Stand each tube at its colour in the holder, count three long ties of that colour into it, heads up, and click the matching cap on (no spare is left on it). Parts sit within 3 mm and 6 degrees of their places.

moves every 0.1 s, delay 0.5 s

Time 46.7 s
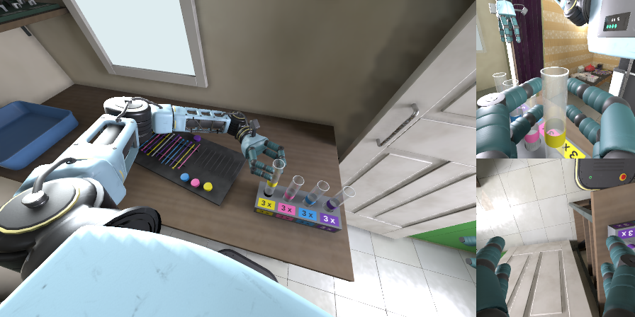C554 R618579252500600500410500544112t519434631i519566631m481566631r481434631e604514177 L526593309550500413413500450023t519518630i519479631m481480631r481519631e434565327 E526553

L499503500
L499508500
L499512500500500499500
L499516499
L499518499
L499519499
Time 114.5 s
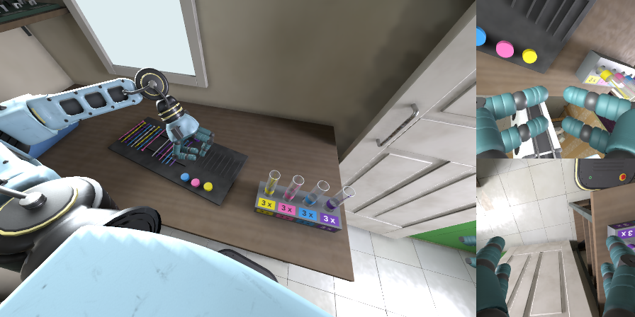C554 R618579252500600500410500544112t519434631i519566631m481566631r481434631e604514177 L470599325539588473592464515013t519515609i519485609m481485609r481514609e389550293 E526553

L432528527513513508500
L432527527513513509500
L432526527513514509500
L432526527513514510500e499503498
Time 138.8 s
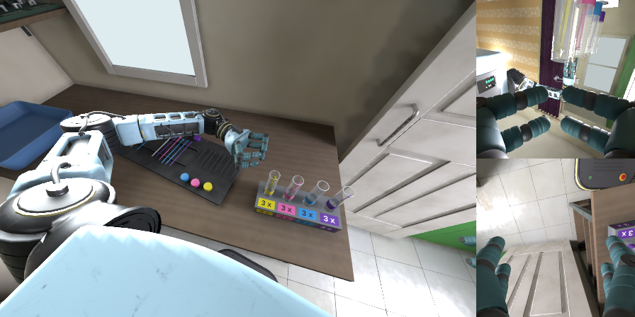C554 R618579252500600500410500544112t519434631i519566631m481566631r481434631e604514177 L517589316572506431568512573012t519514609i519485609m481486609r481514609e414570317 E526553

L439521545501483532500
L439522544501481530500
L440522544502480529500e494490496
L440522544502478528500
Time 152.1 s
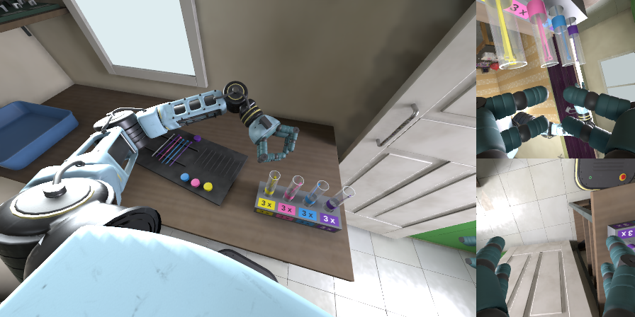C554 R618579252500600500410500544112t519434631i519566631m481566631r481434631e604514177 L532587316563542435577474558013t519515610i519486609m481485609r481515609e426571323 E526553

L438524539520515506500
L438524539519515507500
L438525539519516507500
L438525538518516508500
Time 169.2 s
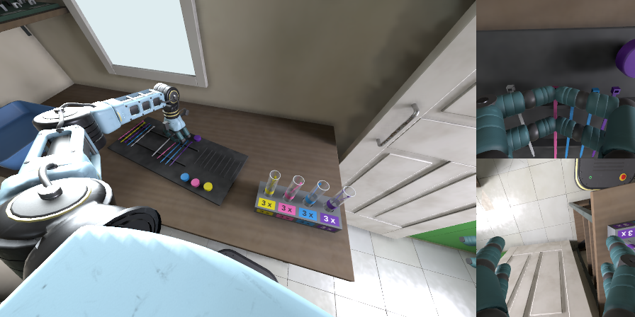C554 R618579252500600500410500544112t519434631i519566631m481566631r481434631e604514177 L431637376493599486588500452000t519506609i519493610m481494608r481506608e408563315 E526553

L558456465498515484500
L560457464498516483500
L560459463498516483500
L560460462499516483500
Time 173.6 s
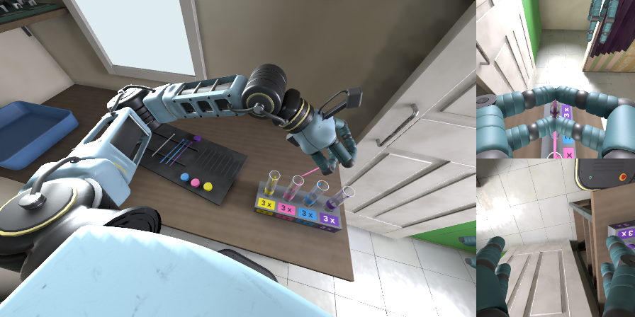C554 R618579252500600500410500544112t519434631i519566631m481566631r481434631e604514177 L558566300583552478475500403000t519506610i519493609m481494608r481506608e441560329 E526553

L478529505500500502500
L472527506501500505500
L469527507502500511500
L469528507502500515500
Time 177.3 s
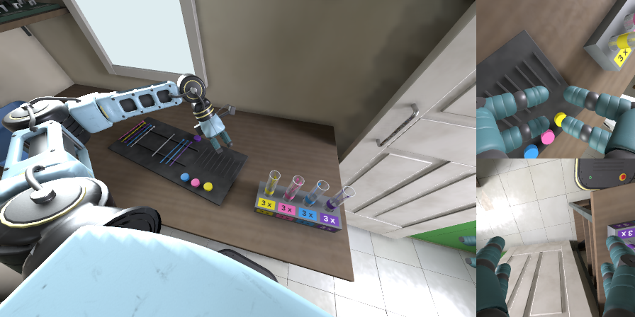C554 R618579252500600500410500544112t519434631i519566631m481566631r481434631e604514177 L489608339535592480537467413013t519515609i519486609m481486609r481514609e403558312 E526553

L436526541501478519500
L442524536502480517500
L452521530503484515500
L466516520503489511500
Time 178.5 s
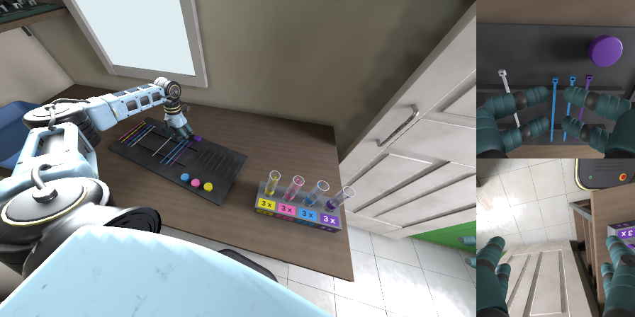C554 R618579252500600500410500544112t519434631i519566631m481566631r481434631e604514177 L436631374494599485590499456013t519515609i519486609m481486609r481514609e407561314 E526553

L500499499
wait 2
L500501497501503500500
L499503496501505500500
L498506495501505500500
L498508496
L498511497
L499513498
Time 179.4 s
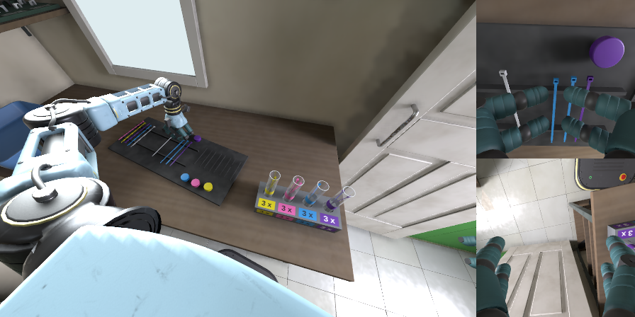C554 R618579252500600500410500544112t519434631i519566631m481566631r481434631e604514177 L436631374493599485590500457013t519515609i519486609m481486609r481514609e407561314 E526553

L499511498
L500508498
hold
L500501499t500495499i500505500m500505500r500495500
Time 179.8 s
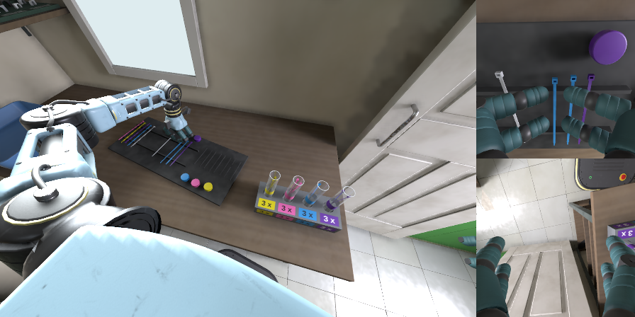C554 R618579252500600500410500544112t519434631i519566631m481566631r481434631e604514177 L435633373492599487588500452013t519515609i519486609m481486609r481514609e406561313 E526553

hold
L500500500t500495499
Lt500495500i500505500m500505500r500495500
Lt500496500i500505500m500505500r500495500
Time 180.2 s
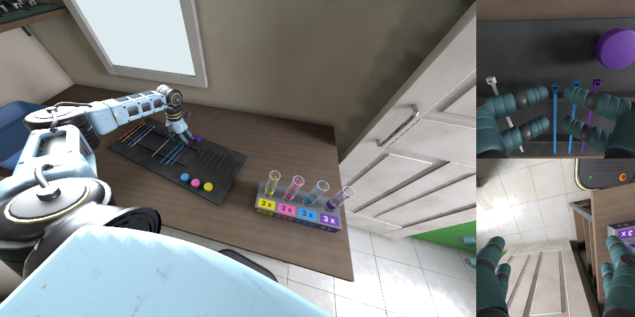C554 R618579252500600500410500544112t519434631i519566631m481566631r481434631e604514177 L435637372492599487588500452013t519515609i519486609m481486609r481514609e406562313 E526553

Lt500496500i500505500m500505500r500495500
Lt500499500i500501500m500501500r500499500
Lt500497498i500504497m500504497r500496497
L500498499t500495497i500507495m500507495r500493495
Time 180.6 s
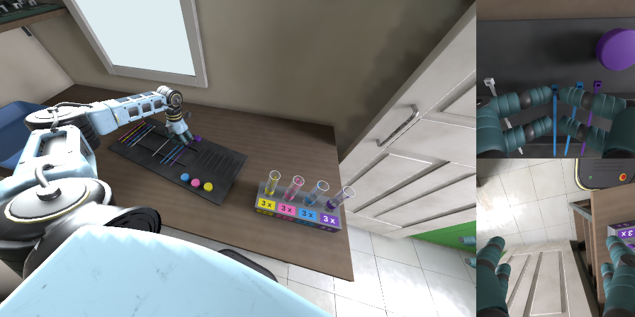C554 R618579252500600500410500544112t519434631i519566631m481566631r481434631e604514177 L435637372492599487588500452005t519511609i519490609m481490609r481510609e406562313 E526553

L500495499t500495496i500508494m500508494r500492494
L501489499
L506476496500501498500
L514463492499503497500
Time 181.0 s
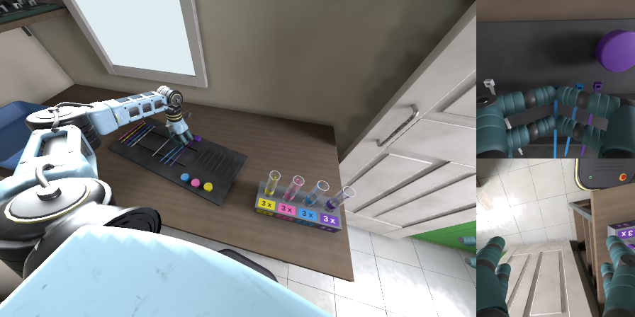C554 R618579252500600500410500544112t519434631i519566631m481566631r481434631e604514177 L435637373492599487588500452000t519507609i519493609m481493610r481507610e407562314 E526553

L529455484498507493500
L543454476498511490500
L553456470498513487500
L558459467498514485500e498490500
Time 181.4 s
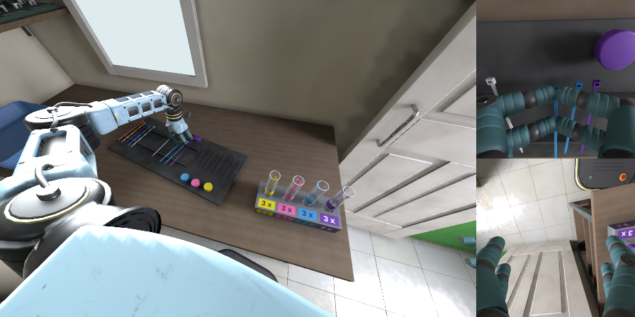C554 R618579252500600500410500544112t519434631i519566631m481566631r481434631e604514177 L435636373492599487588500452000t519506609i519493609m481494609r481506609e406562313 E526553

L560461466497515484500
L561461465498515484500
L561462465499515484500
L562463465500515484500
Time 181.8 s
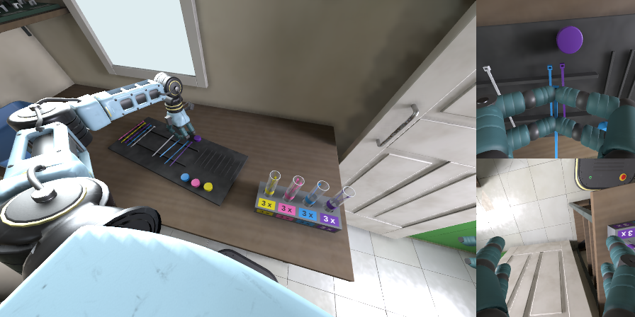C554 R618579252500600500410500544112t519434631i519566631m481566631r481434631e604514177 L444623368498599487584494446000t519506608i519493609m481494608r481506608e404558312 E526553

L562464465500515483500
L562464465501515483500
L562465464502515482500
L562465464502515482500e518496514
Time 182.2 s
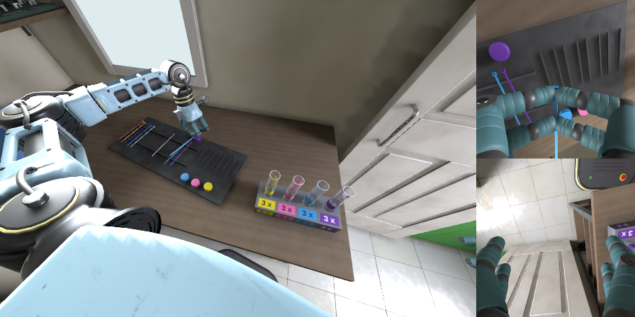C554 R618579252500600500410500544112t519434631i519566631m481566631r481434631e604514177 L464609358512598484571480433000t519506608i519493609m481494608r481506608e403555312 E526553

L563466464503514482500e521497515
L563466465504514482500
L563467464505514482500
L563467464506514481500
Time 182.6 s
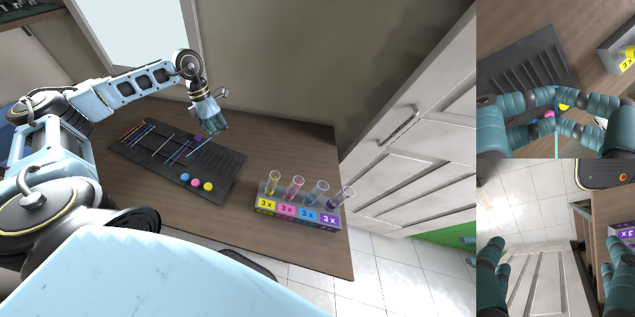C554 R618579252500600500410500544112t519434631i519566631m481566631r481434631e604514177 L485596346527595482554470421000t519506608i519493609m481494608r481506608e407555315 E526553

L563468463507513481500
L563468463507513481500
L563469462508513481500
L564470462508513480500e544496512
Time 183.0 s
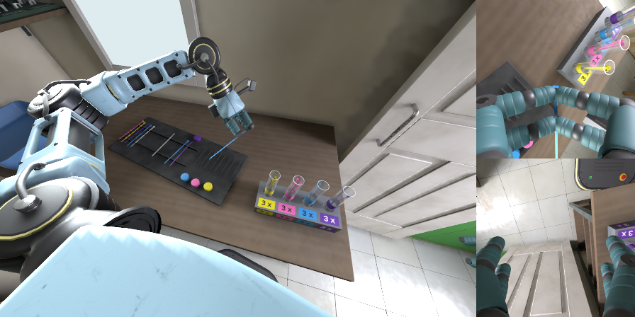C554 R618579252500600500410500544112t519434631i519566631m481566631r481434631e604514177 L507585334542589480533465412000t519506608i519493609m481494608r481506608e414554320 E526553

L564472462510512479500t500496498i500509493
L564474462511512479500
L564479461512511478500
L563484461512511478500
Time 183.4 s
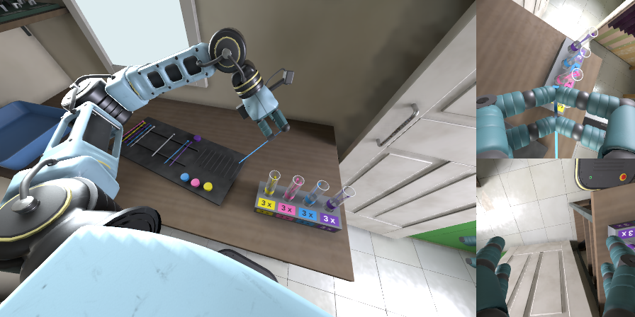C554 R618579252500600500410500544112t519434631i519566631m481566631r481434631e604514177 L529574322556580479512468406000t519506608i519493609m481494608r481506608e426554326 E526553

L552497466511509480500
L537510473510507483500
L519516483507505488500
L506514491
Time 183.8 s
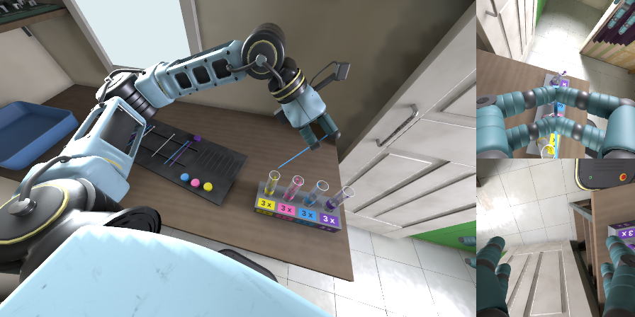C554 R618579252500600500410500544112t519434631i519566631m481566631r481434631e604514177 L552564310569569478491478403000t519507609i519493609m481494608r481506608e442552330 E526553

hold
L498504499
hold
hold
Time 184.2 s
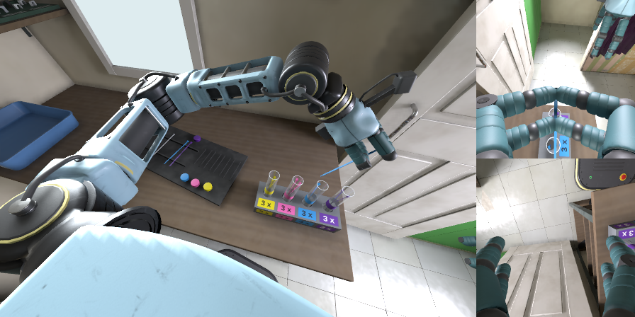C554 R617579252500600500410500544112t519434631i519566631m481566631r481434631e603514177 L571562299580556478477495403000t519507609i519494609m481494608r481506608e456554330 E526553

hold
hold
hold
Lt500495496
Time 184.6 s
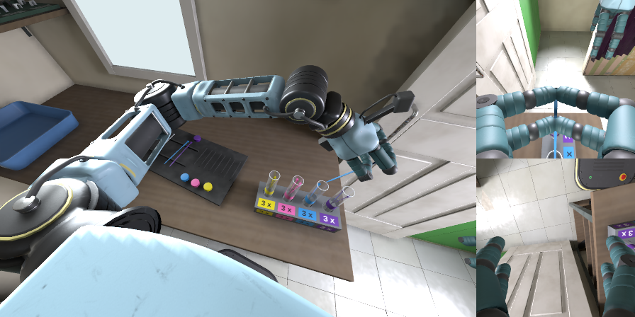C554 R618579252500600500410500544112t519434631i519566631m481566631r481434631e604514177 L573565296583552478474500403000t519507609i519494609m481494608r481506608e457557330 E526553

L498499500
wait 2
L501501498
L505502497
L507503497
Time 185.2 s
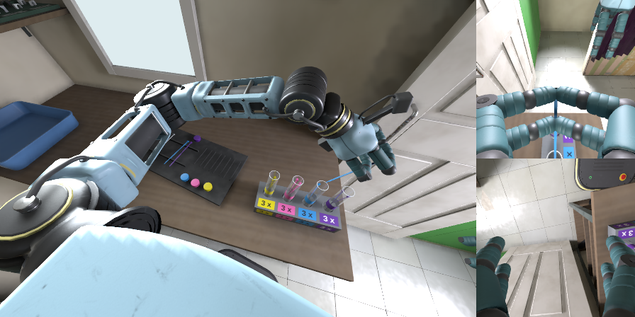C554 R618579252500600500410500544112t519434631i519566631m481566631r481434631e603514177 L573566296583552478474500403000t519507609i519494609m481494608r481506608e456558330 E526553

L506503498500499499500
L502505499
L497508499
L491517501
L485526503
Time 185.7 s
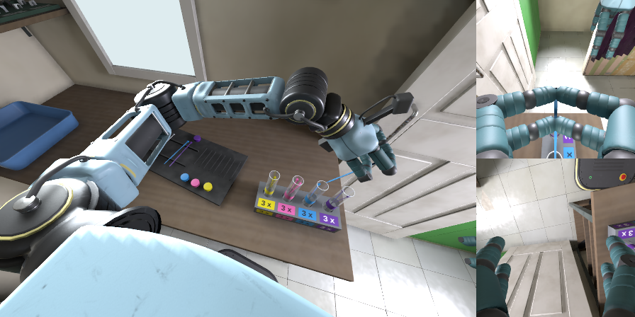C554 R618579252500600500410500544112t519434631i519566631m481566631r481434631e604514177 L573566296583552478474500403000t519507609i519494609m481494608r481506608e457558330 E526553

L478529505501500502500
L473528507501500505500
L470526507502500510500
L469528507502501515500
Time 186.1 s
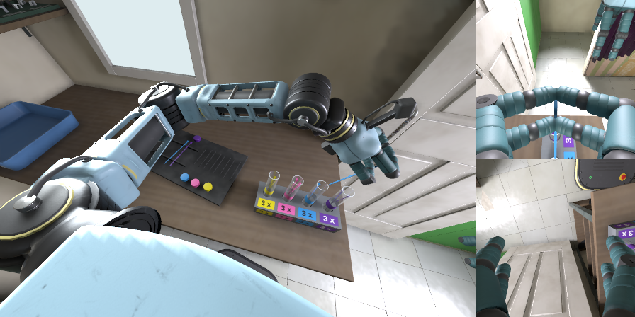C554 R617579252500600500410500544112t519434631i519566631m481566631r481434631e603514177 L575568296583551478475500403000t519507609i519494609m481494608r481506608e458559329 E526553

L474532506502501516500
L479536504501501515500
L485540503500500510500
L490539501499500506500
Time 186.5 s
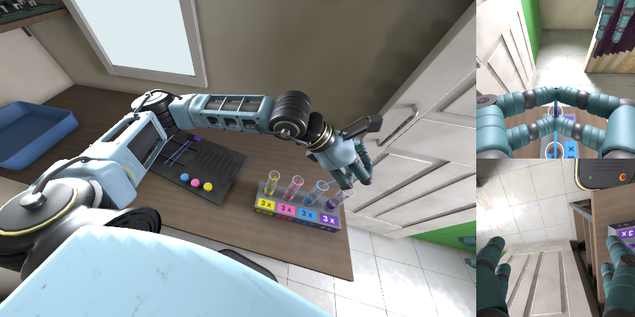C554 R618579252500600500410500544112t519434631i519566631m481566631r481434631e603514177 L569577297582553479475500403000t519507609i519494609m481494608r481506608e451563329 E526553

L493532500e495509498
L495522500499500501500
L497511500
hold
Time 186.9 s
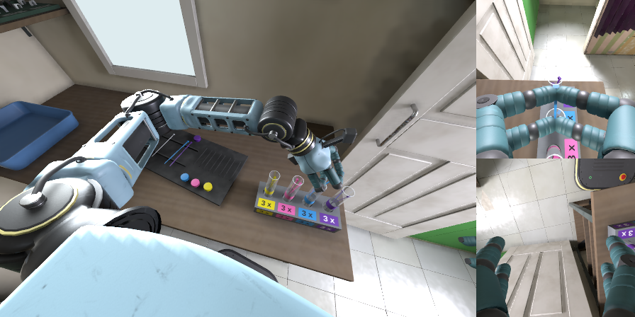C554 R618579252500600500410500544112t519434631i519566631m481566631r481434631e604514177 L560588300573566480475498403000t519507609i519494609m481494608r481506608e446563329 E526553

hold
hold
hold
Lt500496497i500506496m500506496r500494496
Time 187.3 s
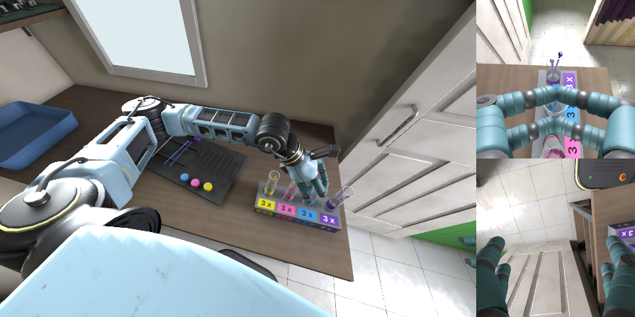C554 R618579252500600500410500544112t519434631i519566631m481566631r481434631e604514177 L557600300569569479475495403000t519507609i519494609m481494608r481506608e445566328 E526553

L499498500t500499499i500502499m500502499r500498499
L499495500t500501500i500499500m500499500r500501500
L497490501t500504500i500497500m500497500r500503500
L488480506498498503500t500508500i500492500m500492500r500508500
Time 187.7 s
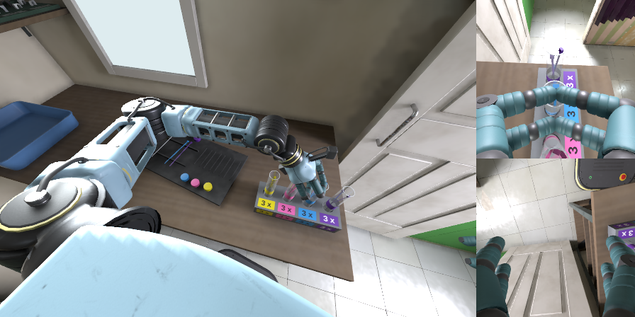C554 R618579252500600500410500544112t519434631i519566631m481566631r481434631e604514177 L557601300569569479475495403000t519507609i519494609m481494608r481506608e444566328 E526553

L475473514495495507500
L458476525492491512500r500506500
L443487534489487516500m500497500
L435499539488485518500
L432508541488484519500
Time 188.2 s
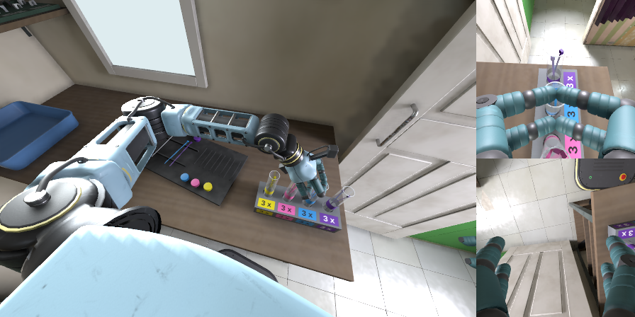C554 R618579252500600500410500544112t519434631i519566631m481566631r481434631e604514177 L557600301569569479475495403000t519508609i519493609m481493609r481507609e444566329 E526553

L432514541489483520500
L432517541490483520500
L432519541491483520500
L432521541492482520500
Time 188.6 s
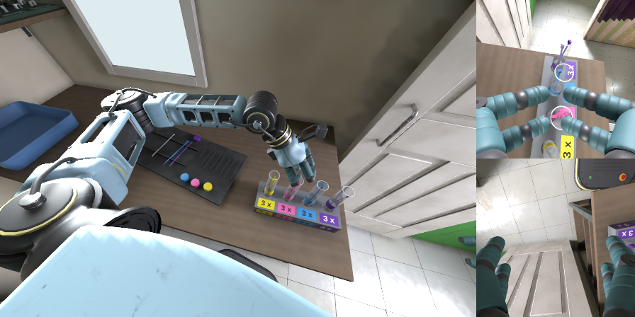C554 R618579252500600500410500544112t519434631i519566631m481566631r481434631e603514177 L545593308563575479485485402013t519515609i519486609m481486609r481514609e435561328 E526553

L432523541493482519500e475492485
L433524540494481519500
L433525540495481519500
L433525540496480519500
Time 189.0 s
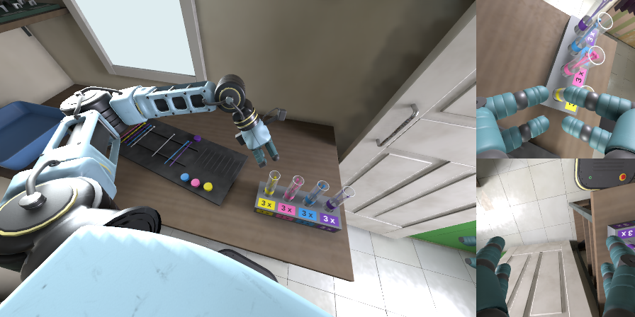C554 R618579252500600500410500544112t519434631i519566631m481566631r481434631e604514177 L525596320551583479506472404013t519515609i519486609m481486609r481514609e419558323 E526553

L433527540497480519500
L434527540498480519500
L434528539499481519500
L435528539500481519500
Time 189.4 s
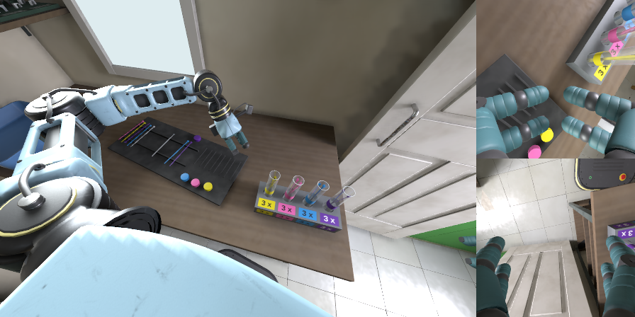C554 R618579252500600500410500544112t519434631i519566631m481566631r481434631e604514177 L499604336535592480536468412013t519515609i519486609m481485609r481515609e409556317 E526553

L435530538501480518500
L436530537502480517500
L443528533502483516500
L452524527502486513500
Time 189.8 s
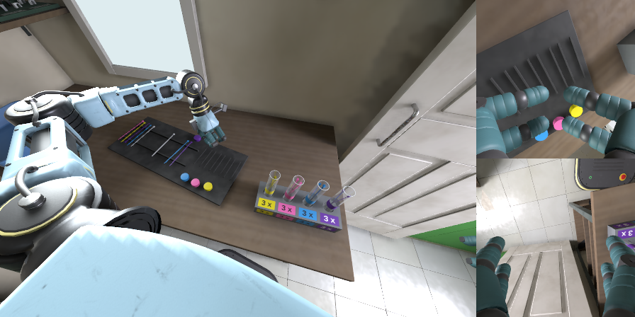C554 R618579252500600500410500544112t519434631i519566631m481566631r481434631e604514177 L476613350520596482561474426013t519515609i519486609m481485609r481515609e405556313 E526553

L468518518502490510500
L480512510
hold
hold
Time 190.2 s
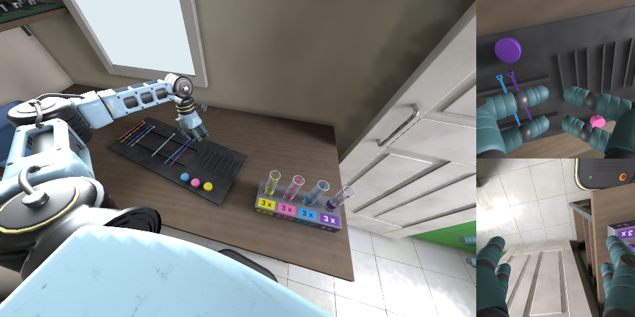C554 R618579252500600500410500544112t519434631i519566631m481566631r481434631e604514177 L454623364504599484581487442013t519515609i519486609m481485609r481515609e405557313 E526553

L499500500501500501500
hold
hold
hold
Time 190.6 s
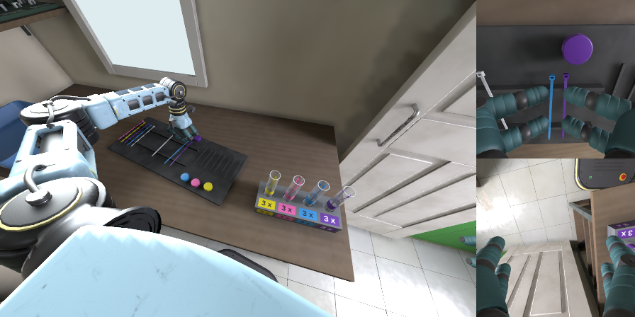C554 R618579252500600500410500544112t519434631i519566631m481566631r481434631e604514177 L441630371494599485589498454013t519515609i519486609m481485609r481515609e407559314 E526553

hold
L500499498
L501499498
hold
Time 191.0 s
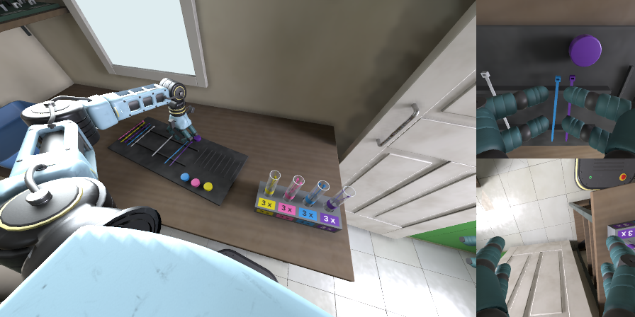C554 R618579252500600500410500544112t519434631i519566631m481566631r481434631e604514177 L440630372493599486589500454013t519515609i519486609m481485609r481515609e407559315 E526553

hold
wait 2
L500503499500503500500
L500508498501505499500
L499514497501505499500
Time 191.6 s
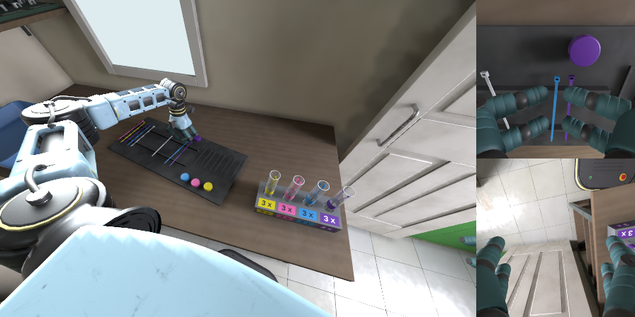C554 R618579252500600500410500544112t519434631i519566631m481566631r481434631e604514177 L441630371493599486589500454013t519515609i519486609m481485609r481515609e407559315 E526553

L498516496e500500500
L498514497500502500500
L499509498
hold
Lt500495500i500505500m500505500r500495500
